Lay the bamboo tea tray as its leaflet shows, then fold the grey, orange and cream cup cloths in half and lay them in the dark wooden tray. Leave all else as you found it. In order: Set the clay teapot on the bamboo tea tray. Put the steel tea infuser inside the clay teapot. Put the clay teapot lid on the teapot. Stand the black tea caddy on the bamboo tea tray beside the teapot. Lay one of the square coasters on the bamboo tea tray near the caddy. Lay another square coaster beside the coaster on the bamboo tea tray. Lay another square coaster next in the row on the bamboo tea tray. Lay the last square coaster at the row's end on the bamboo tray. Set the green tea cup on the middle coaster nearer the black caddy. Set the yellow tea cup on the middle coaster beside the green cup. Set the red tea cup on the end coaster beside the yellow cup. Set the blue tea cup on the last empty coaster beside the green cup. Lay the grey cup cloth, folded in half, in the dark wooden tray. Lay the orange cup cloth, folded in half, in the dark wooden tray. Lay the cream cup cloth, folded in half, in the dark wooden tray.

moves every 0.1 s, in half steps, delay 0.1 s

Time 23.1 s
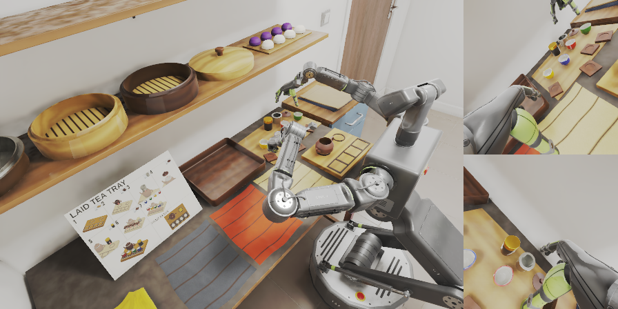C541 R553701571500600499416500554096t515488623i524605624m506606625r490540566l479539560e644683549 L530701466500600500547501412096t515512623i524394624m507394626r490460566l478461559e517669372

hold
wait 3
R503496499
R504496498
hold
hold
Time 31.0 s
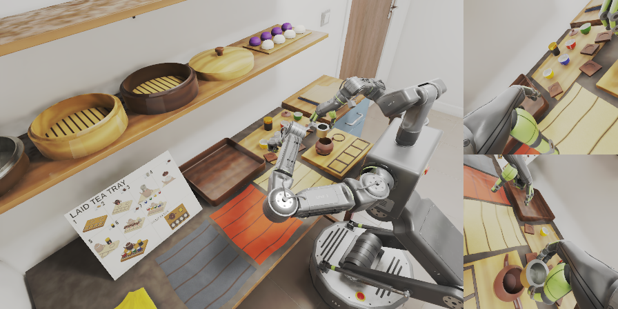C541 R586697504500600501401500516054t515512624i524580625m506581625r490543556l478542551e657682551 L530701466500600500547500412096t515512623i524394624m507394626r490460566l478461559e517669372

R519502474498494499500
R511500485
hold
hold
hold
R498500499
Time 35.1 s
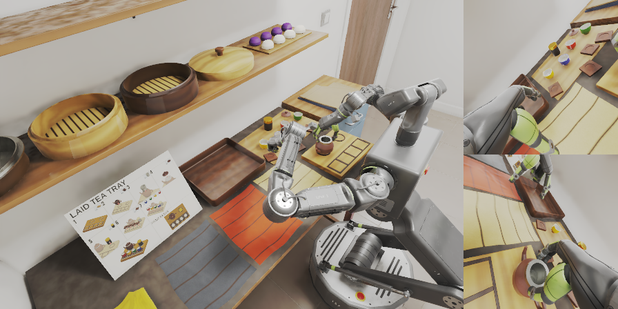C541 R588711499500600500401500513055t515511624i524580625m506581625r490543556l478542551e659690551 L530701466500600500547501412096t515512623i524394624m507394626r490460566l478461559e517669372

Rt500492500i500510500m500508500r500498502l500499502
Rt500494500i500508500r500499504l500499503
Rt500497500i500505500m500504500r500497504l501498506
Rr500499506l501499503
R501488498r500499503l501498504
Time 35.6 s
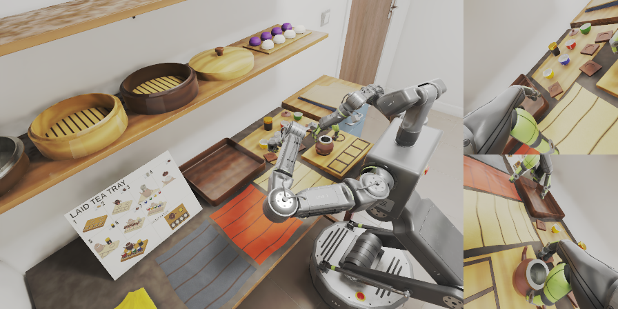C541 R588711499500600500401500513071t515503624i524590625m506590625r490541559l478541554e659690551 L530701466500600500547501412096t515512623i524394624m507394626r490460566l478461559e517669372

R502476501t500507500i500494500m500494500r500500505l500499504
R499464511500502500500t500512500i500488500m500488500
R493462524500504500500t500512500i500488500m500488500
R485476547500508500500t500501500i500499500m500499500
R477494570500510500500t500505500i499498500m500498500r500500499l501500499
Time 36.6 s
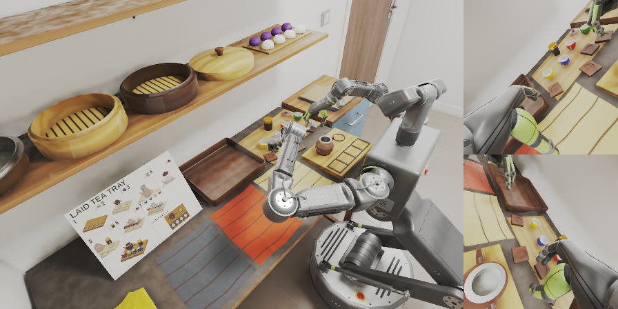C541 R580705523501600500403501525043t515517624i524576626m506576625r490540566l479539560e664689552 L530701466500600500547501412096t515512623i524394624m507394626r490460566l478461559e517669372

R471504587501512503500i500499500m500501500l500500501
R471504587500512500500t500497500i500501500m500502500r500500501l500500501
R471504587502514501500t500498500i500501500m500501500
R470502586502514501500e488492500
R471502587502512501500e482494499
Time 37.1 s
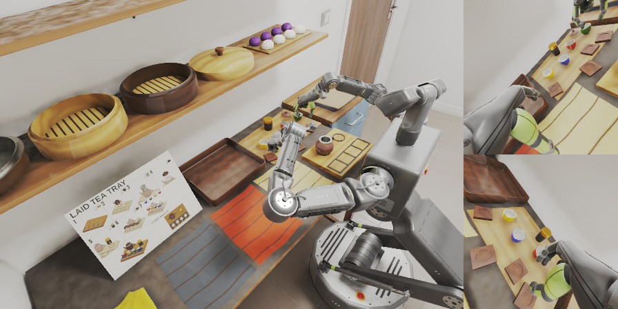C541 R572707548500600499407501536041t515519624i524575625m506575625r490540566l479539560e663690552 L530701466500600500547501412096t515512623i524394624m507394626r490460566l478461559e517669372

R471502587502512501500e471498498
R470504586502512501500e470496497
R470508586502514501500
R472514583502514501500
R472526574501510503500
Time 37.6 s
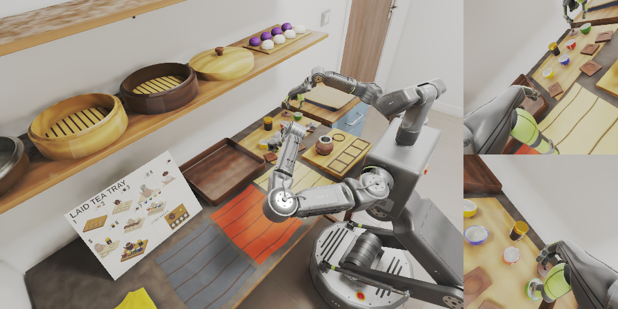C541 R564709572501600499412501547041t515519624i524575625m506575625r490540566l479539560e655689551 L530701466500600500547501412096t515512623i524394624m507394626r490460566l478461559e517669372

R474532566501508503500
R478534554502506501500
R484532541
R489526528502502501500
R493518517
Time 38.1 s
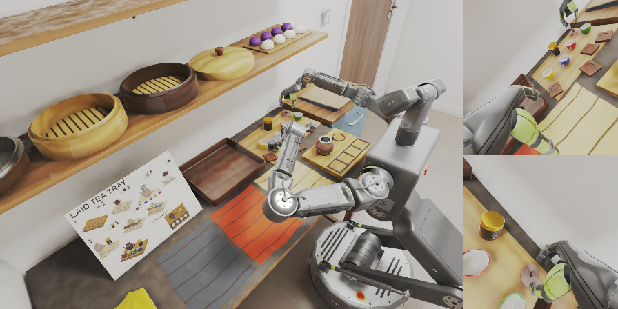C541 R557718589501600499415501553041t515519624i524575625m506575625r490540566l479539560e646690549 L530701466500600500547500412096t515512623i524394624m507394626r490460566l478461559e517669372

R496508507502502501500
R499500502
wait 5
R501496498
hold
hold
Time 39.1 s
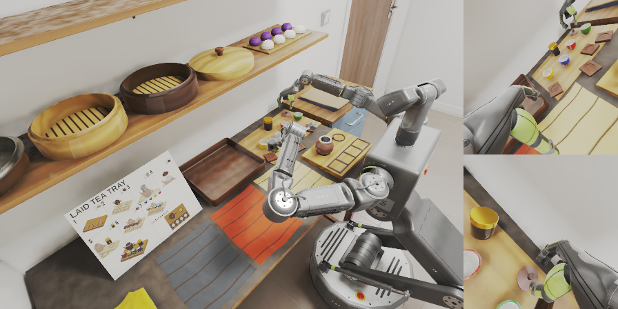C541 R556721592500600500416500554041t515519624i524575625m506575625r490540566l479539560e644691548 L530701466500600500547501412096t515512623i524394624m507394626r490460566l478461559e517669372

hold
R501506498t500505500i500495500m500495500
R504514498
R504520498t500501500i500499500m500499500
R504522498t500505499i500498499m500498499r500500499l500500499
R504520498t500499500i499500500m500499500r499500500l501500500
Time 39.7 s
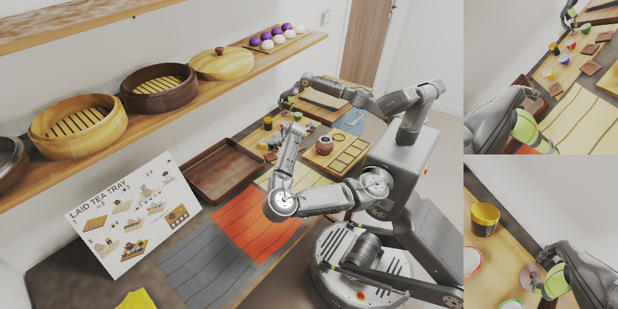C541 R556724592500600500416500554034t515522624i524572625m506572625r490540566l479539560e644692548 L530701466500600500547501412096t515512623i524394624m507394626r490460566l478461559e517669372

R503516499t500505500i500497500m500497500r500500499l500500499
R501510498t501508498i500495499m500496499r500500497l500500498
Rt501513497i500493499m500493498l501500497
Rt500497501i500501501m500501501r500500501l500500501
Ri500504501
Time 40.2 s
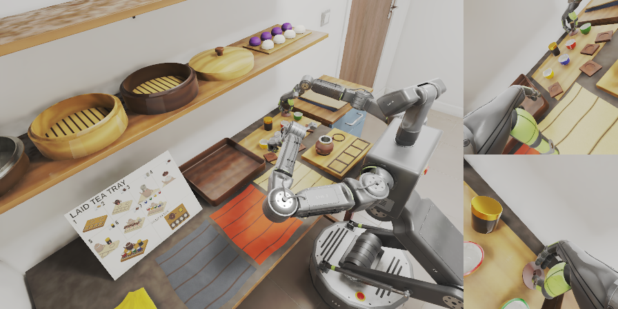C541 R556728591500600500416500554017t516533622i523565624m506565624r490540563l479539557e645695548 L530701466500600500547500412096t515512623i524394624m507394626r490460566l478461559e517669372

Rt499495502i500500501m500500501l500500502
Rt500503500i500495500m500495500
Rt500506500r500500501
Rt500505500i500494500m500495500
Rt500504500i500495500m500495500
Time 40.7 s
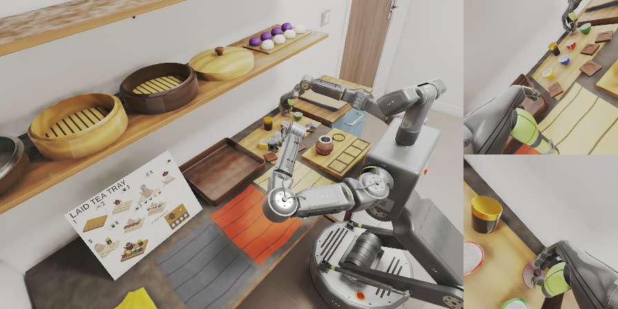C541 R556728591500600500416500554018t515530624i524564625m506564625r490540566l479539559e645695548 L530701466500600500547501412096t515512623i524394624m507394626r490460566l478461559e517669372

Rt500504500i500495500m500495500
Rt500504500i500494500m500495500
Rt500499500i500494500m500499500
Ri500494500
Rt500504499i500498499m500497499
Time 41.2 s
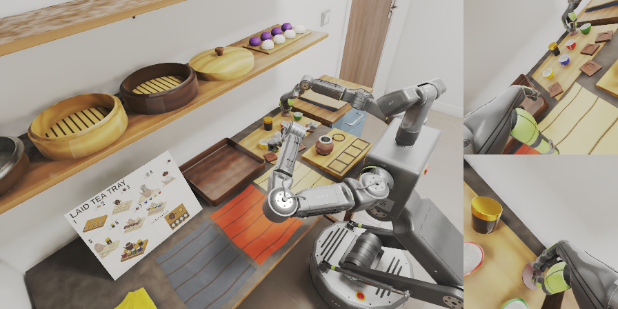C541 R556728591500600500416500554011t515532625i524556626m506559626r490540566l479539560e645695548 L530701466500600500547501412096t515512623i524394624m507394626r490460566l478461559e517669372

Rt501511497i499498498m500495498r500500498l500500499
Rt501514496i499498498m500494498r500500497l501500497
Ri499497499
Rt500511497i499496499r500500497l501501497
Ri499495498m499493497r500500497l501500497
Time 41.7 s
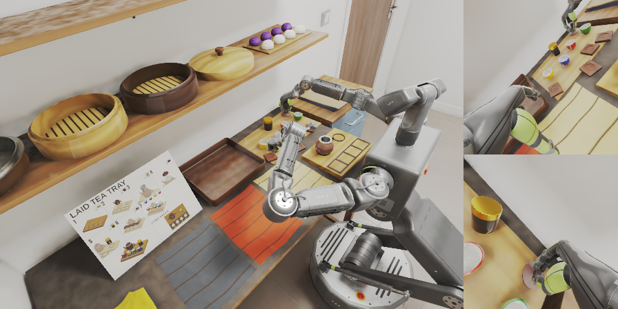C541 R556728591500600500416500554008t516534624i524556625m507559626r490540563l479539557e645695548 L530701466500600500547501412096t515512623i524394624m507394626r490460566l478461559e517669372

Rr500500497l500500498
Rt500511497r500500497l500500498
Rt500512497r500501497l500500498
R502490501t500512496l500501498
R502478501m500493497r500501498l500501498
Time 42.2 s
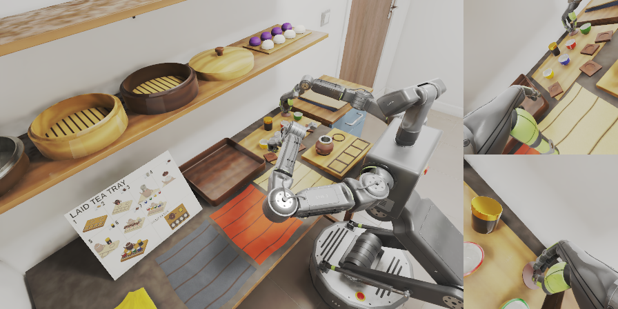C541 R556728591500600500416500554007t516535624i524555625m506558626r490540559l479540553e645695548 L530701466500600500547501412096t515512623i524394624m507394626r490460566l478461559e517669372

R501460498t500512496
R500448496m500492496r500501499l500501499
R504438484500498500500t500513496r499501499l500501499e501470503
R512436467500496500500i499495498e515472506
R520446449500494500500r499501499e527484509
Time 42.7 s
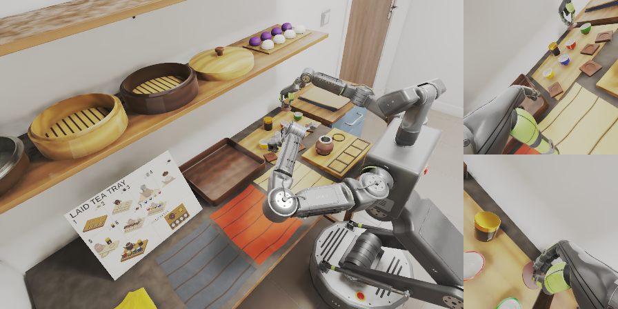C541 R557715589500600500415500553007t516535624i524555625m506558625r490541557l478541551e645689549 L530701466500600500547500412096t515512623i524394624m507394626r490460566l478461559e517669372

R528466431500490500500t500514495r500502499e542498510
R529480420500488500500
R530486418498488499500m500491496
R530486418498488499500
R528486417498488499500
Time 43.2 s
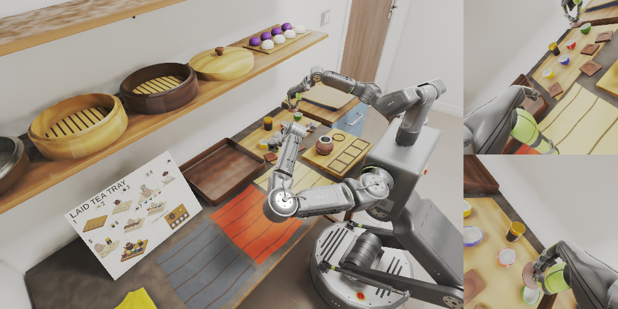C541 R564708570500600500411500545006t516535624i524555625m506559625r490543556l478542551e655688551 L530701466500600500547501412096t515512623i524394624m507394626r490460566l478461559e517669372

R528486417498488499500
R530488418498490499500
R529486416498490499500
R528486417498488499500
R530486418498488499500
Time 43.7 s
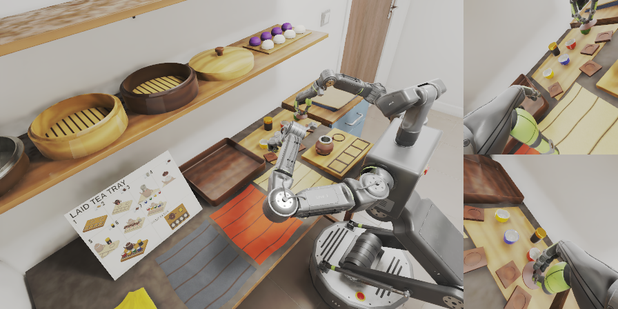C541 R571704548500600500407500536007t516535624i524555625m506559625r490543556l478542551e662689552 L530701466500600500547500412096t515512623i524394624m507394626r490460566l478461559e517669372

R530486418498488499500e511490501
R529484420500488500500
R530486418500488500500
R530490418498490499500
R528490417498490499500
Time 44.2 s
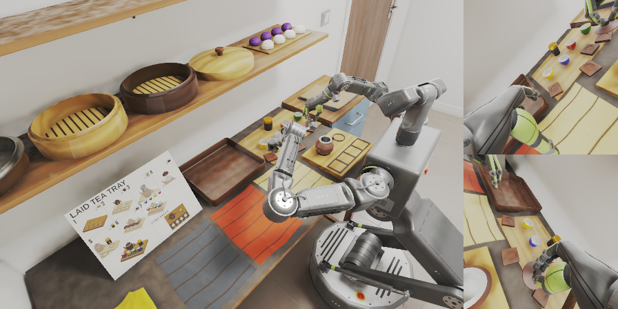C541 R579701525500600500403500525007t516535624i524555625m506559625r490543556l478542551e664687552 L530701466500600500547500412096t515512623i524394624m507394626r490460566l478461559e517669372

R529494420498488499500
R530498423500488500500
R528502431501490498500
R523502439498492499500
R517502454498494499500
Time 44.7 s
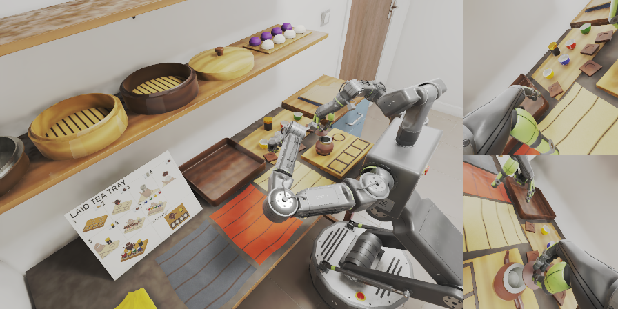C541 R586701505500600500401500516007t516535624i524555625m506559625r490543556l478542551e659685552 L530701466500600500547500412096t515512623i524394624m507394626r490460566l478461559e517669372

R513500468
R509500480500498500500
hold
R503498499
hold
hold
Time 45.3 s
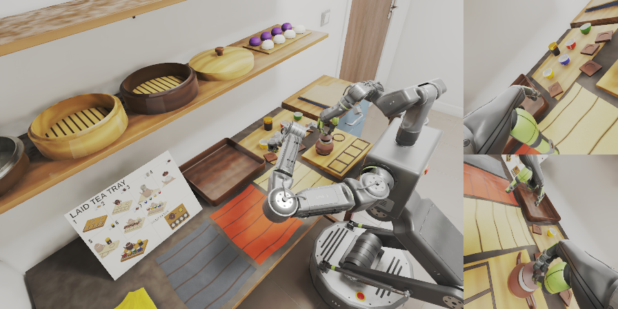C541 R588701499500600500401500513007t516535624i524555625m506559625r490543556l478542551e656684551 L530701466500600500547501412096t515512623i524394624m507394626r490460566l478461559e517669372

R502500501
R502504501
R501506498
R501506498
R503506499
R503508499
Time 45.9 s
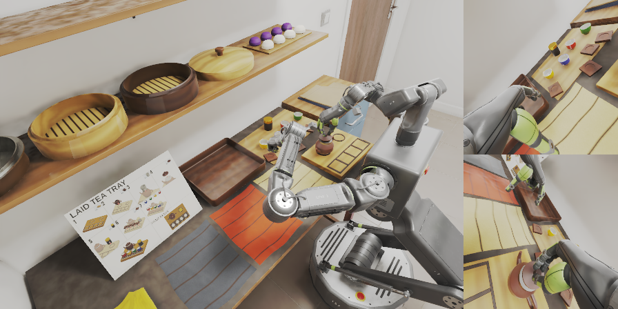C541 R588703499500600500401500513007t516535624i524555625m506559625r490543556l478542551e656685551 L530701466500600500547501412096t515512623i524394624m507394626r490460566l478461559e517669372

R503506499
R502506501
R500506500
R501506498
R503506499
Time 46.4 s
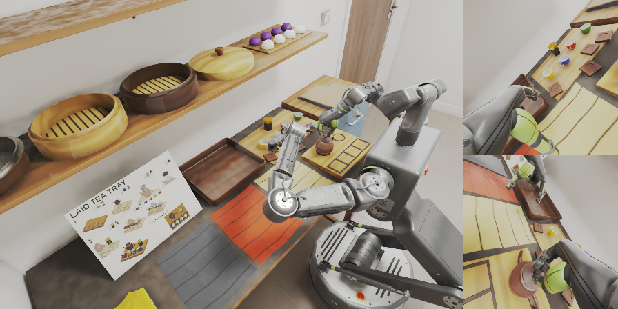C541 R588705499500600500401500513007t516535624i524555625m506559625r490543556l478542551e657686551 L530701466500600500547501412096t515512623i524394624m507394626r490460566l478461559e517669372

R503508499
R503498499
hold
hold
Rt499514495i499496499m499490495
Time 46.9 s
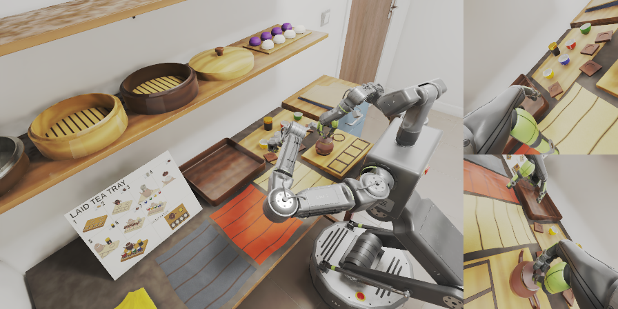C541 R588705499500600500401500513006t516535624i524555625m506558625r490543556l478542551e657687551 L530701466500600501547501412096t515512623i524394624m507394626r490460566l478461559e517669372

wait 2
Rt499512496i499497499m500492496
Rt500505499i499499500m500496499
Rt500499500i500501500m500501500
Rt500497500i500503500m500503500
Rt500496500i501505500m500505500
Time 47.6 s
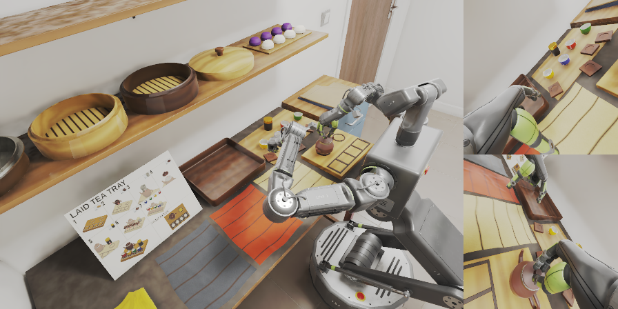C541 R588705499500600500401500513008t516534624i524555625m506559626r490543556l478542551e657687551 L530701466500600500547501412096t515512623i524394624m507394626r490460566l478461559e517669372

Rt500493500i501510500m500507500r500498504l500500502
Rt500496500i500508500r500499503l500499503
Rm501502500r500498507l501498506
Rr500500504
Rr500500504l500500503
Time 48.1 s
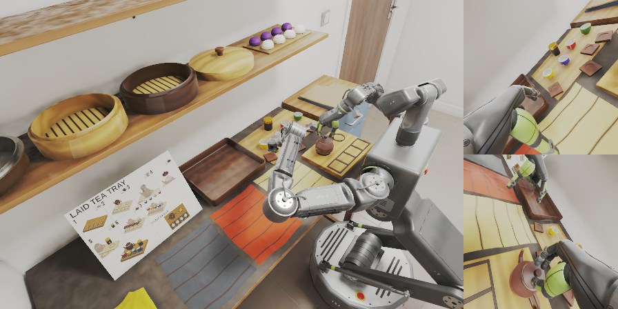C541 R588706499500600500401500513023t515528624i524565625m506566625r490542560l478540554e657687551 L530701466500600500547501412096t515512623i524394624m507394626r490460566l478461559e517669372

Rr500500502l500500502
R503500499r500500502
Rl501499502
Rr500499501
R500492500r500499501
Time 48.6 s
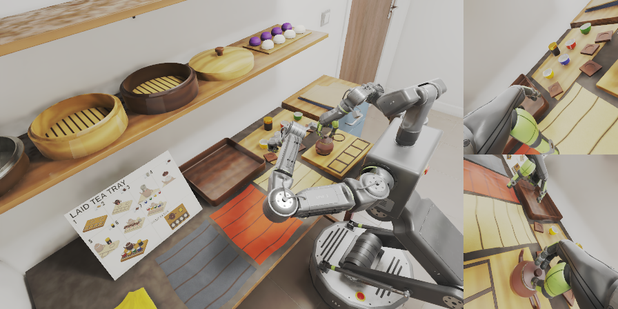C541 R588706499500600500401500513023t515528624i524566625m507566625r490541565l479539559e657687551 L530701466500600500547501412096t515512623i524394624m507394626r490460566l478461559e517669372

R500480500r500499501
R495470504t500488500i500512500m500512500
R488466514500502500500t500476500i500524500m500524500
R472472530500506500500t500477500i499523500m500522500
R456490546500510500500
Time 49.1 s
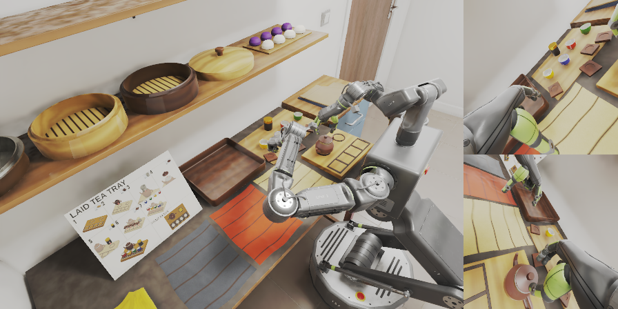C541 R586700501500600500401500514055t515512625i524582626m507583626r490540566l479539559e656684551 L530701466500600500547501412096t515512623i524394624m507394626r490460566l478461559e517669372

R445502556500512500500
R440504560499512502500i500501500
R438506561499512502500m500501500
R439506562502514501500
R440504560502514501500
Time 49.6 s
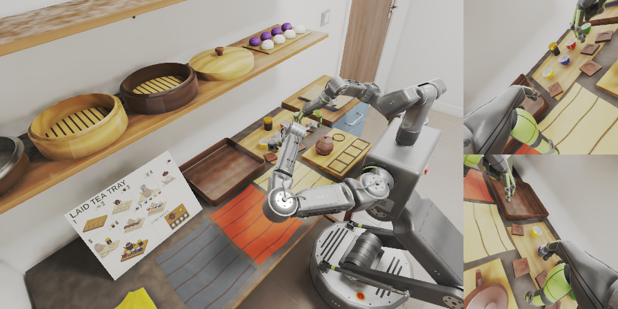C541 R570701517501600499403501526073t515502624i523591625m507590625r490540566l479539559e652686551 L530701466500600500547501412096t515512623i524394624m507394626r490460566l478461559e517669372

R440502560502514501500
R439504562501512503500
R439504562501512503500e468492491
R440504560502514501500
R439502560502514501500
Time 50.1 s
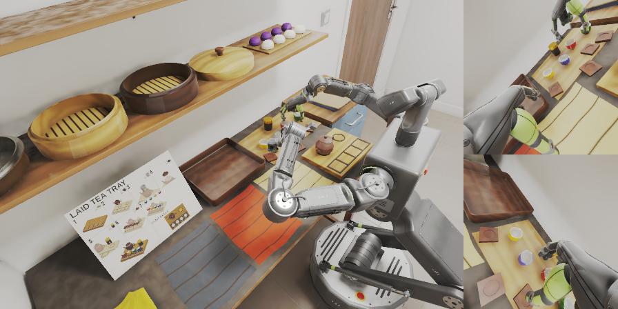C541 R553703535501600499407501537073t515502624i523591625m507591625r490540566l479539559e644686549 L530701466500600500547500412096t515512623i524394624m507394626r490460566l478461559e517669372

R438504561501512503500
R439510562501512503500
R441514559501512503500
R442516557502510504500
R448520551503506502500
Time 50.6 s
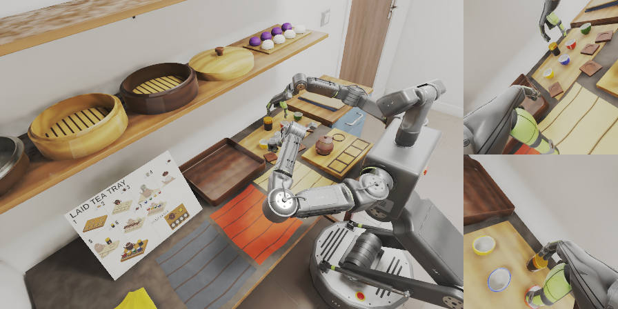C541 R537706551501600499412501548073t515502624i523591625m507591625r490540566l479539559e631685544 L530701466500600500547501412096t515512623i524394624m507394626r490460566l478461559e517669373

R457522543502504501500
R467518534501504503500
R476514526501504503500
R488508514
R497500505
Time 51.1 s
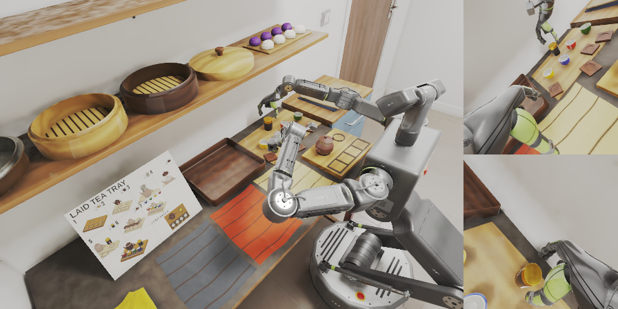C541 R527712561500600499414501551073t515502624i523591625m507591625r490540566l479539559e621684538 L530701466500600500547501412096t515512623i524394624m507394626r490460566l478461559e517669372

R502498501
hold
R503498499
R503504499t500503500i500499500m500499500e499496502
R503516499t500508500i500496500m500496499r500500499l500500499
R503530499t500503500i500498500m500499500r499500500l500501500
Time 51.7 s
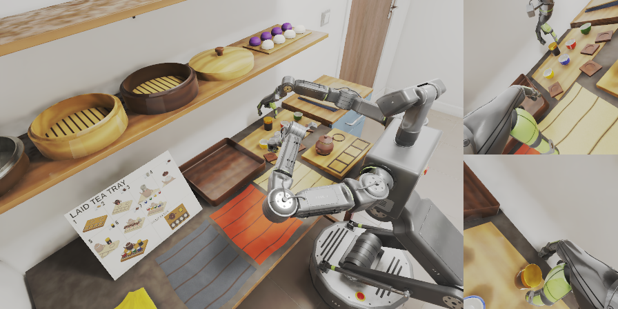C541 R526713562500600500414500551071t515504624i523590625m507590625r490540566l479539559e621684537 L530701466500600501547501412096t515512623i524394624m507394626r490460566l478461559e517669372

R504542500t500508500i500495500m500495500r500500499l500500499
R502540501t500498500i500499500m500499500r500500501l500500501
R502532501
R503520499
R503508499
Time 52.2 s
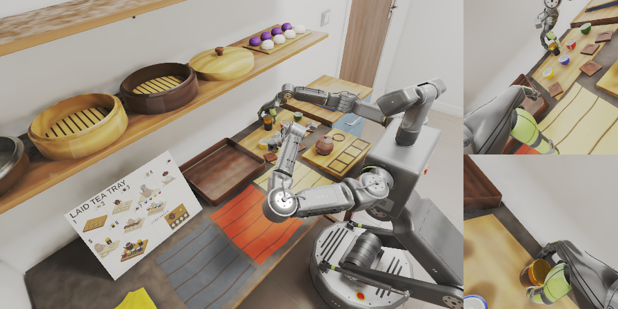C541 R526723562500600500414500551065t515507624i523587625m507587625r490540566l478539560e622690538 L530701466500600500547500412096t515512623i524394624m507394626r490460566l478461559e517669372

hold
hold
Rt500505500i500495500m500495500
hold
Rt500505500i500495500m500495500
Rt500505500i500495500m500495500
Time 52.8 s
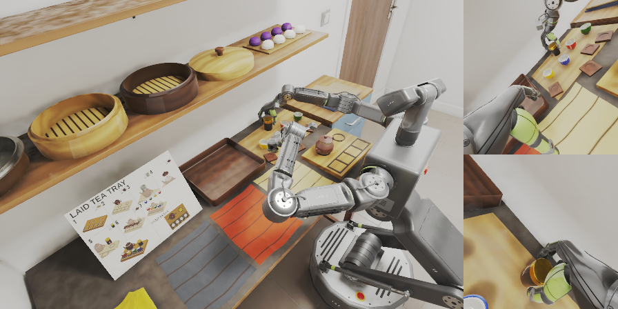C541 R526724562500600500414500551058t515510624i523583625m507583625r490540566l478539560e622690538 L530701466500600501547501412096t515512623i524394624m507394626r490460566l478461559e517669372

Ri500495500m500495500
Rt500504500i500495500m500495500
Rt499504500i500495500m500495500
Rt499504500i500495500m500495500
Rt500499500i500495500m500501500
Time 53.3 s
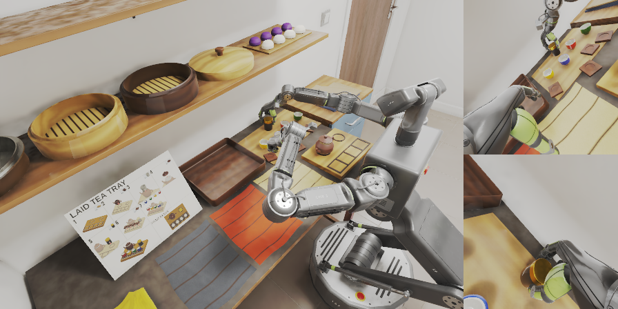C541 R526724562500600500414500551046t515515624i523576625m507576625r490540566l478539560e622690538 L530701466500600501547501412096t515512623i524394624m507394626r490460566l478461559e517669372

Rt500504500i500499500m500499500
Rt501511499i500497500m500496499r500500498l501500498
Rt502519497i499494499m499492498r500500497l501500497
Ri499492498
Rt501518497i499490498m500490498r500500497l501500497
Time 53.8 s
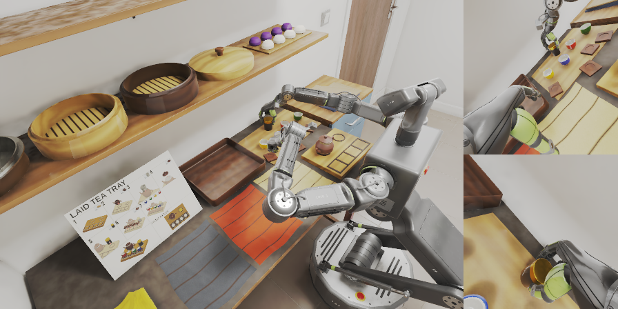C541 R526724562500600500414500551043t515517624i524575626m506576625r490540564l479539558e622690538 L530701466500600501547501412096t515512623i524394624m507394626r490460566l478461559e517669372

Rm500489498r500500497
Rl501500498
Rr500500497l500500498
R503496499
R503486499m500491497r500501497l500500498
R503472499
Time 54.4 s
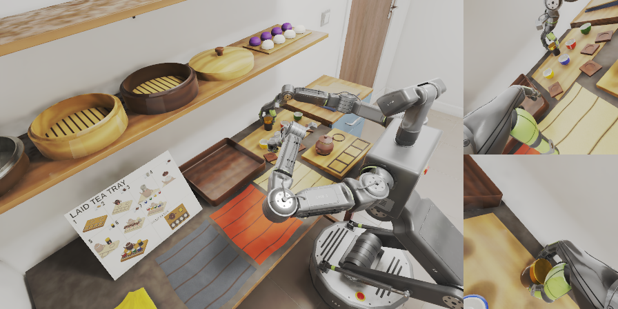C541 R526724562500600500414500551043t515516624i524574625m506575626r490540560l479539554e622690538 L530701466500600501547501412096t515512623i524394624m507394626r490460566l478461559e517669372

R503458499
R505446498r500501498l500501499
R517438494500498500500
R535438487500494500500
R557460480500488500500t501519497r499501499l500501499e555492533
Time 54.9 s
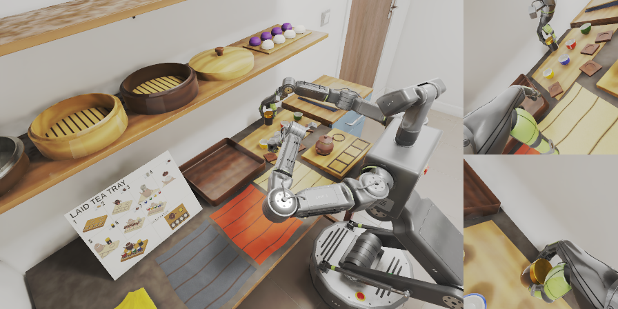C541 R528712561500600500414500550043t515516624i524574625m506575625r490541557l479540552e622685538 L530701466500600501547501412096t515512623i524394624m507394626r490460566l478461559e517669372

R577482474500484500500
R585496472498484499500
R584500469498484499500
R582500468498484499500
R582500468498484499500
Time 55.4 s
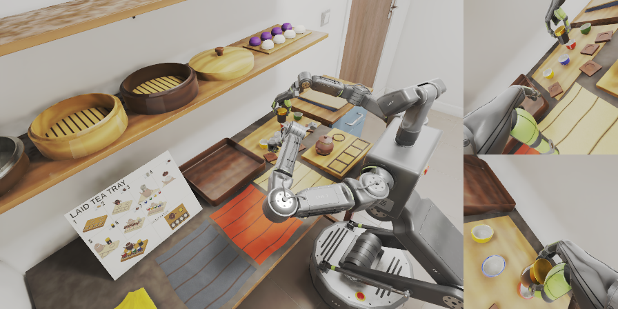C541 R547707554500600500408500538043t515516625i524574625m506575625r490542556l478541551e641687548 L530701466500600501547501412096t515512623i524394624m507394626r490460566l478461559e517669372

R582500468498484499500
R582500468499484497500
R582502468501484498500e577504509
R581502470500484500500
R581500470498484499500
